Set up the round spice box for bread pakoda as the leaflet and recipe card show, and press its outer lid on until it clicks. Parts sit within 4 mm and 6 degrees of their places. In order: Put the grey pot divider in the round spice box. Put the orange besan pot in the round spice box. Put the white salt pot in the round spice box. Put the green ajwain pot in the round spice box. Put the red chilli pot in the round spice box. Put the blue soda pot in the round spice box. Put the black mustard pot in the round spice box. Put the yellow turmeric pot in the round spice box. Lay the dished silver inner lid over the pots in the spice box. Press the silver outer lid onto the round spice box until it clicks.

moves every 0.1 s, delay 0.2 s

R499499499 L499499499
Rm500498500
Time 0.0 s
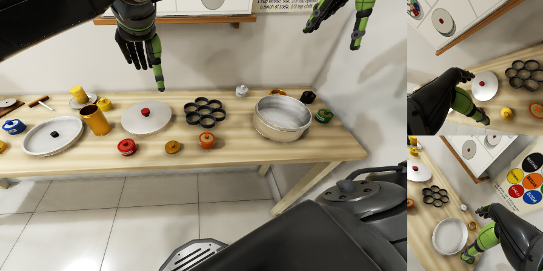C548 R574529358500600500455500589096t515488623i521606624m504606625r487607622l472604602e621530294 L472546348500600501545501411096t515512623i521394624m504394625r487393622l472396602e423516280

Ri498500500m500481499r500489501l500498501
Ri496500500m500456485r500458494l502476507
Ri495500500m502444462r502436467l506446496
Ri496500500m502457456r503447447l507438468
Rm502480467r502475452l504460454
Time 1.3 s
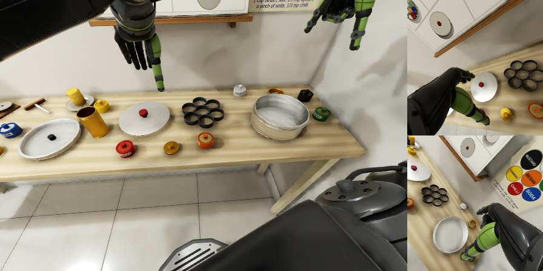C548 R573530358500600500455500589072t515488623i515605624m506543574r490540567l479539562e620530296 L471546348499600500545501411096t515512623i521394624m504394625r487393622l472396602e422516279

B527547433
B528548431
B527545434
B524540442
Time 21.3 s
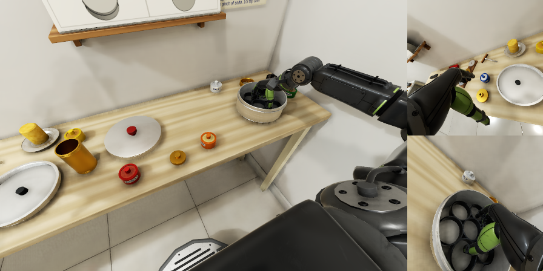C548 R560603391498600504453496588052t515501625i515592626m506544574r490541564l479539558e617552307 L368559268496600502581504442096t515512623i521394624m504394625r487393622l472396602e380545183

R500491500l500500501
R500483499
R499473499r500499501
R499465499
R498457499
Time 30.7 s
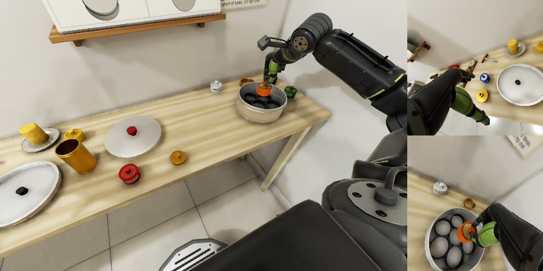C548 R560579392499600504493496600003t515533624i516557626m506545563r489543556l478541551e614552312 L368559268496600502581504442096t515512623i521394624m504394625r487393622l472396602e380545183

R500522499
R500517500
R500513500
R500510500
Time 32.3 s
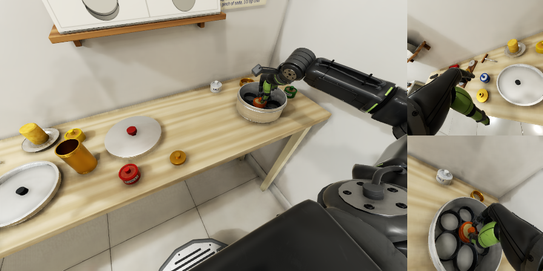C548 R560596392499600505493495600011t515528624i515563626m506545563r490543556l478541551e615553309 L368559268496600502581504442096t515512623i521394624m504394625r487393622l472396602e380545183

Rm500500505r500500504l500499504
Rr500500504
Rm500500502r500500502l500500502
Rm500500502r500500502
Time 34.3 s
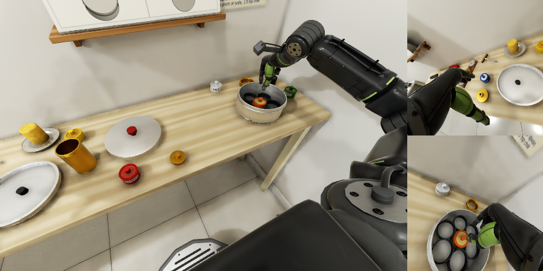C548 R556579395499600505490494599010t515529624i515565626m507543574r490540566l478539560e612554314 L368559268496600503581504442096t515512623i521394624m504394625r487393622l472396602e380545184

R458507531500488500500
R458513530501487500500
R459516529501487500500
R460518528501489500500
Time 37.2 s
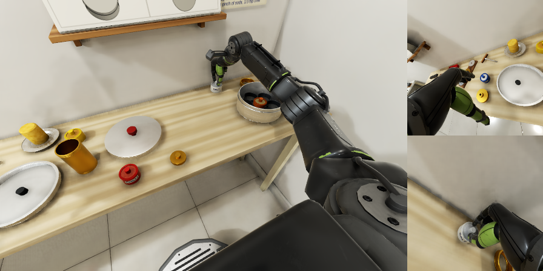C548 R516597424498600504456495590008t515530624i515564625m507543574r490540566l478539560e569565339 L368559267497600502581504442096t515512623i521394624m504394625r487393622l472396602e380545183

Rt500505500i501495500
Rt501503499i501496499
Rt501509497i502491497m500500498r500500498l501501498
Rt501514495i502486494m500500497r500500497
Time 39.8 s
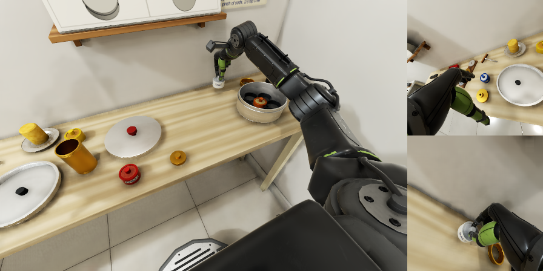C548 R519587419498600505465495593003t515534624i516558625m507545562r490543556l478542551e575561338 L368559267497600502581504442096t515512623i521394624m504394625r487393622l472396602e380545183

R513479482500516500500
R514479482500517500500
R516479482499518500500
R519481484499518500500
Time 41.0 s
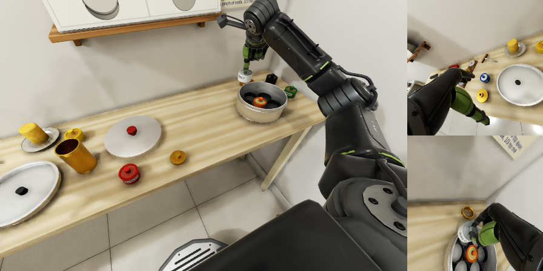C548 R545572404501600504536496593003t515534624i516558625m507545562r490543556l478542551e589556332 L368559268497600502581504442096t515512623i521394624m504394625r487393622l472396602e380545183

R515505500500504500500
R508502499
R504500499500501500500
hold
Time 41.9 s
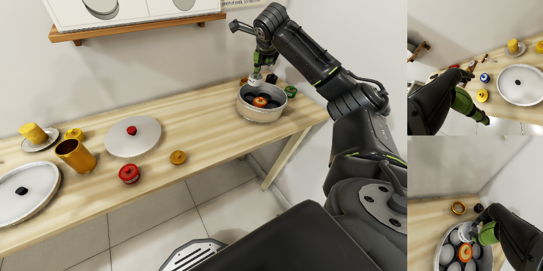C548 R553575404502600504544496590003t515534624i516558625m507545562r490543556l478542551e593557330 L368559268497600502581504442096t515512623i521394624m504394625r487393622l472396602e380545183

R500519499
R500521499
R501521500t503515495e505504496
R500517500
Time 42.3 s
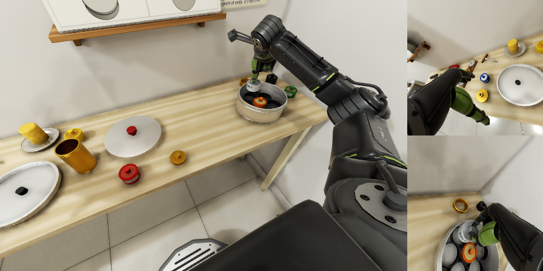C548 R553584404502600504544496590003t515534624i516558625m507545562r490543556l478542551e594560329 L368559268497600502581504442096t515512623i521394624m504394625r487393622l472396602e380545183

R500512499
R500509499
R501508499
R501508500
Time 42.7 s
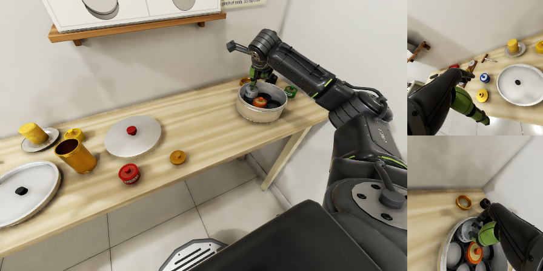C548 R553590404502600504544496590002t516534624i516559625m507545562r490543556l478542551e595561328 L368559268497600502581504442096t515512623i521394624m504394625r487393622l472396602e380545183

R501508500
R500508499
R500506500t501511497i502489497
R500503500t500504499i500496499
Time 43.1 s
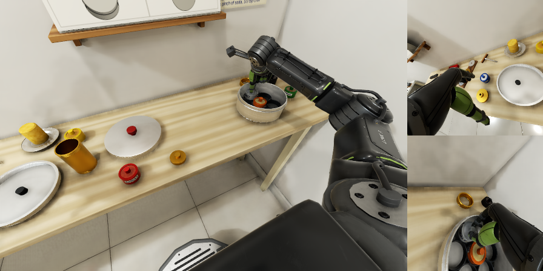C548 R553594404501600504544496590002t516534624i516559625m507545562r490543556l478542551e596563327 L368559268496600502581504442096t515512623i521394624m504394625r487393622l472396602e380545183

Rt500499500i500501500
Rt500497500i499503500
R500499499t500496500i500504500
hold
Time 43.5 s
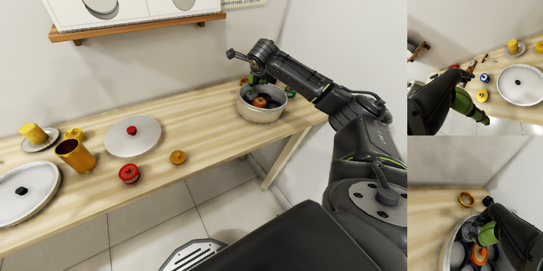C548 R553595404501600504544496590005t516533625i516560626m507545562r490543556l478542551e596563327 L368559268496600502581504442096t515512623i521394624m504394625r487393622l472396602e380545183

Rt500499500m500500502r500499502l500499501
Rm500499505r500499504l501498503
Rm499499508l501497504
Rm499500505r500499506l501499505
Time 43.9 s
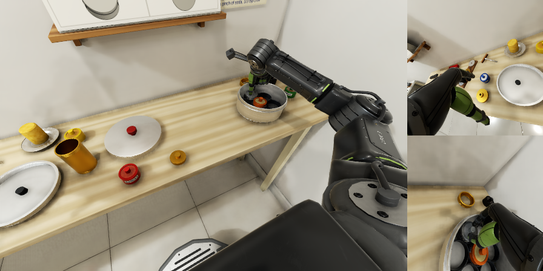C548 R553595404501600504544496590009t516530625i516564626m507544564r490542557l478541552e596563327 L368559268496600502581504442096t515512623i521394624m504394625r487393622l472396602e380545183

Rt499500500m500500503
Rm500500502r500500504l500500502
Rm500500502r500500502l500500502
R500498499m500500502r500500502
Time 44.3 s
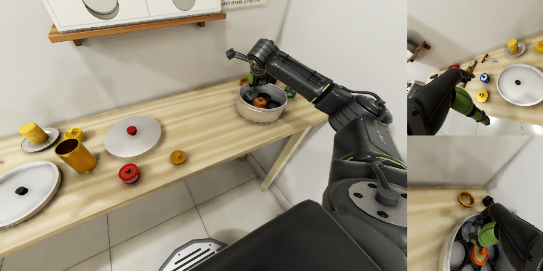C548 R553595404501600504544496590009t515530625i516564626m506544569r490541563l479540557e596563327 L368559268496600502581504442096t515512623i521394624m504394625r487393622l472396602e380545183

R500491499m500500502l500500502
R500483499m500500502r500500502
R500473500m500500502r500499501
R502465500m500500502
R513464502
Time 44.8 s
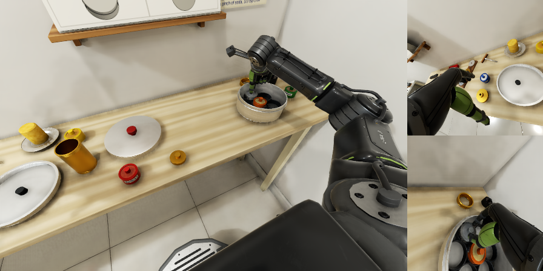C548 R553591404501600504544496590009t515530625i516564626m506543573r490541566l478539559e595561328 L368559268496600502581504442096t515512623i521394624m504394625r487393622l472396602e380545183

R526468505t500495500i499505500
R539481509t500492500i499507500
R545494511
R547505511e518493487
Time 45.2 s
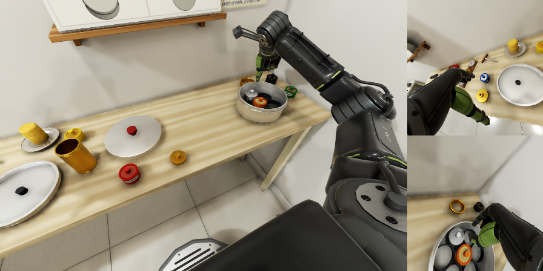C548 R558578406502600504544496590010t515529625i515564626m506543574r490540566l478539559e596558328 L368559268497600502581504442096t515512623i521394624m504394625r487393622l472396602e380545183

R546511511
R545515510
R543517509i500501499
R539517507
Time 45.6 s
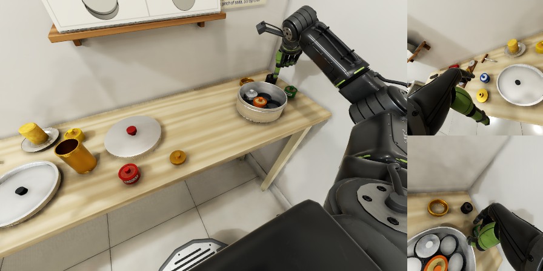C548 R580580412501600504544496590020t515522624i515571626m506543574r490540566l478539559e604555322 L368559268496600502581504442096t515512623i521394624m504394625r487393622l472396602e380545183

R534516505
R525512503
R517508502
R508504500
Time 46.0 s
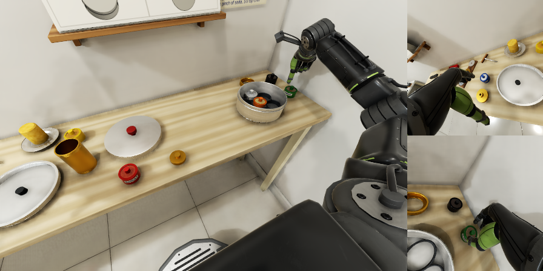C548 R594587414501600503544496590020t515522624i515571625m506543574r490540566l478539559e606556319 L368558268496600502581504442096t515512623i521394624m504394625r487393622l472396602e380545183

R502500499500500499500
hold
R499499500
R500500500
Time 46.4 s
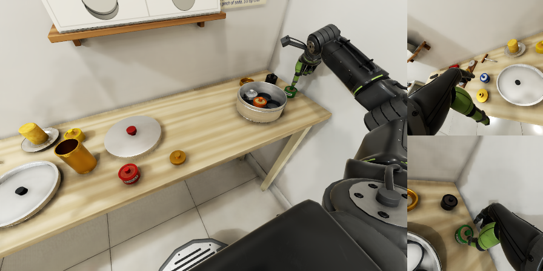C548 R599589415502600504544496590020t515522624i515571625m506543574r490540566l478539559e607556318 L368558268496600502581504442096t515512623i521394624m504394625r487393622l472396602e380545183

R501503499
R501507498
R501512498
R501514499
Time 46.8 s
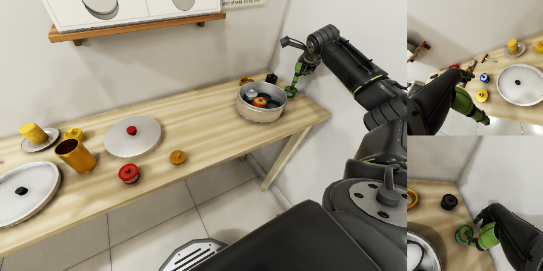C548 R599590415502600504544496590020t515522624i515571625m506543574r490540566l478539559e608556318 L368559268496600502581504442096t515512623i521394624m504394625r487393622l472396602e380545183

R500511500
R500507499
hold
R500500499
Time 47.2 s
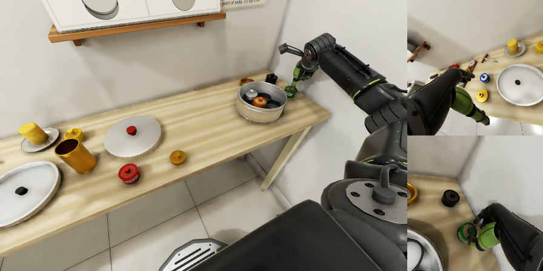C548 R599595415502600504544496590020t515522624i515571625m506543574r490540566l478539559e608557317 L368558268496600502581504442096t515512623i521394624m504394625r487393622l472396602e380545183

hold
Rt500506500i500496500
hold
hold
Rt500505500i500496500
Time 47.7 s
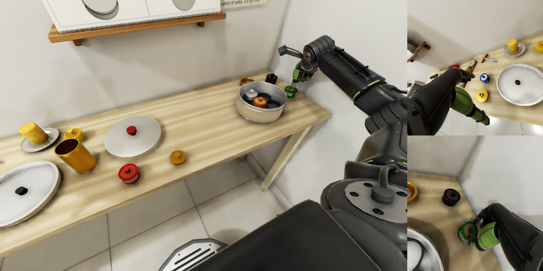C548 R600596415502600504544496590017t515524625i515570625m506543574r490540566l478539559e608557317 L368558268496600502581504442096t515512623i521394624m504394625r487393622l472396602e380545183

Rt500504500i500496500
Rt500504500i500496500
Rt500504500i500496500
Rt500505500i500496500
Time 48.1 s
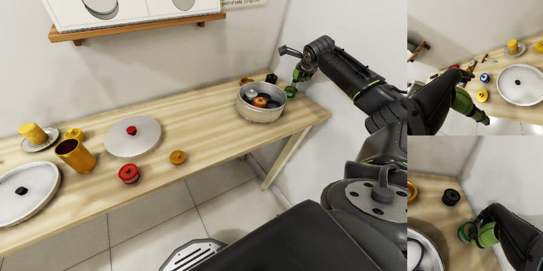C548 R600596415502600504544496590009t515530625i515565625m507543574r490540566l478539559e608557317 L368558268496600502581504442096t515512623i521394624m504394625r487393622l472396602e380545183

Rt500505500i500496500
Rt500505500i501496500
Rt500502499i500498499
Rt501507497i501493498m500500499r500501499l501500499
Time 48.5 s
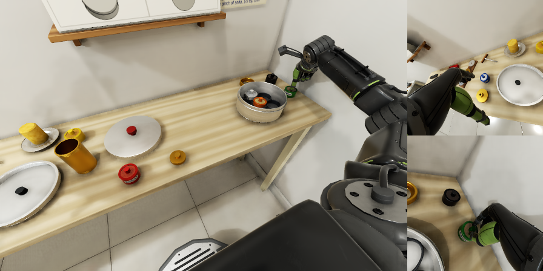C548 R600596415502600504544496590003t515534625i515562626m507543574r490540566l478539559e608557317 L368558268496600502581504442096t515512623i521394624m504394625r487393622l472396602e380545183

Rt501513495i502488496m500500497r500500497l501500497
Rt501514495i502487496
Rm500500497r500500497
Ri502487496m500500497r500500497l501500498
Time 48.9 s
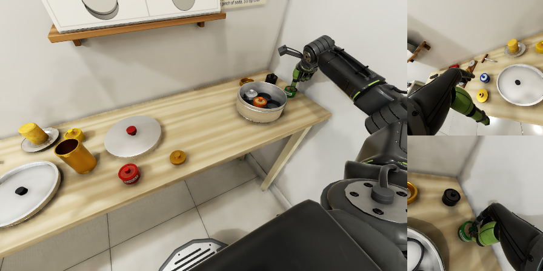C548 R600596415502600504544496590001t515536624i516561625m507544572r490540564l479539557e608557317 L368558268496600502581504442096t515512623i521394624m504394625r487393622l472396602e380545183

Rm500500497l501501498
Rm500500497r500500497l500501498
Rm500500497r500500497l500500498
hold
R499499500m500500497r499501497l500500498
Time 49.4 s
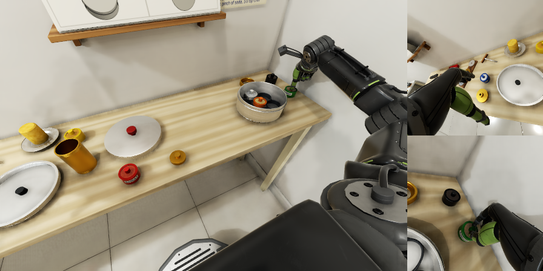C548 R600596415502600504544496590001t515536624i516560625m507544569r491540561l479540554e608557317 L368558268496600502581504442096t515512623i521394624m504394625r487393622l472396602e380545183

hold
R499499500t502513496m500500497
Rm500501498r500501499l500501499
hold
hold
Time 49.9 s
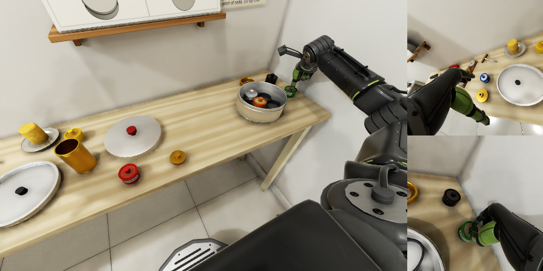C548 R599596415502600504544496590001t515536624i516560625m507544564r490541557l479540552e608557317 L368558268496600502581504442096t515512623i521394624m504394625r487393622l472396602e380545183

R499495499m500500499r500502499l500501499
R499491499
R498485499500498500500
R497481499500495500500
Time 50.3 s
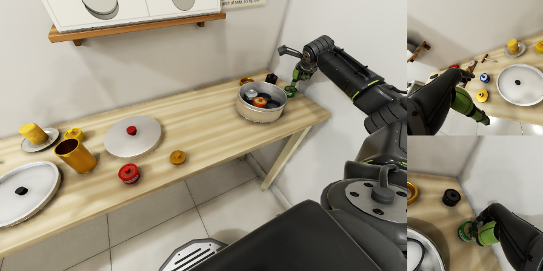C548 R599596415502600504544496590002t515536624i516560625m507545563r490542556l478541551e608557317 L368558268496600502581504442096t515512623i521394624m504394625r487393622l472396602e380545183

R494478498500492500500
R491477497501490500500
R489476497501488500500
R489477496500486500500
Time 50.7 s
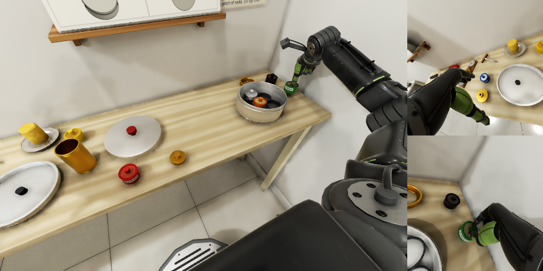C548 R597588414502600504536496593002t516536624i516560625m507545563r490543556l478542551e609555317 L368558268496600502581504442096t515512623i521394624m504394625r487393622l472396602e380545183

R487478496500484500500
R485479496500483500500
R484481495500482500500
R482483494500482500500
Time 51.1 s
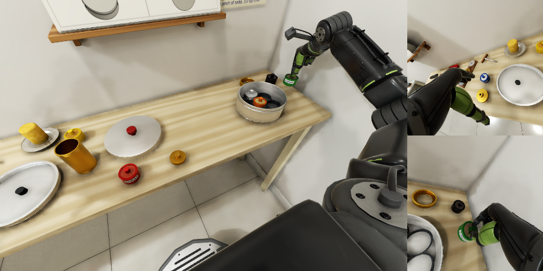C548 R593580413501600505519495598002t516536624i516560625m507545563r490543556l478542551e609554317 L368558268496600502581504442096t515512623i521394624m504394625r487393622l472396602e380545183

R480487493500482500500
R478490493500482501500
R477494492500483501500
R477499492500484500500e501498499
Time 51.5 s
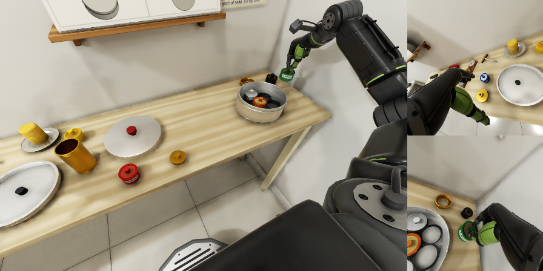C548 R585573411500600505492495600002t516536624i516560625m507545563r490543556l478542551e609553317 L368558268496600502581504442096t515512623i521394624m504394625r487393622l472396602e380545183

R477502492500485500500
R478503492500487500500
R480505492500490500500
R483504493500492500500
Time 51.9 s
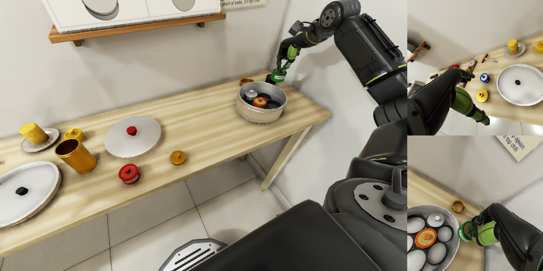C548 R574573407499600505466495594002t516536624i516560625m507545563r490543556l478542551e609553317 L368559268496600502581504442096t515512623i521394624m504394625r487393622l472396602e380545183

R487503494500495500500
R491501496500497500500
R495500498
hold
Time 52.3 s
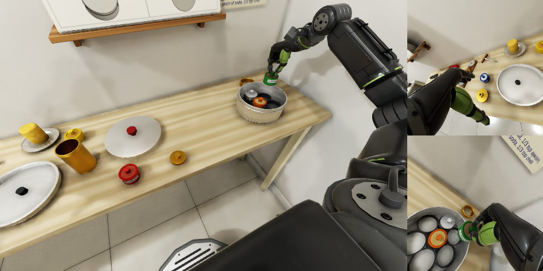C548 R568575404499600505457495590002t516536624i516560625m507545563r490543556l478542551e609553317 L368559268496600502581504442096t515512623i521394624m504394625r487393622l472396602e380545183

hold
hold
R501503498
R502508497
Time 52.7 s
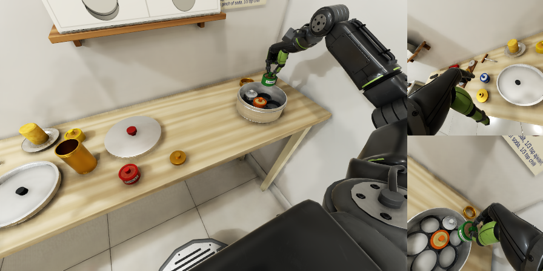C548 R567575404499600504456496590002t516536624i516560625m507545563r490543556l478542551e609554317 L368559268496600502581504442096t515512623i521394624m504394625r487393622l472396602e380545183

R502515497
R501520498
R501524499
R501523500
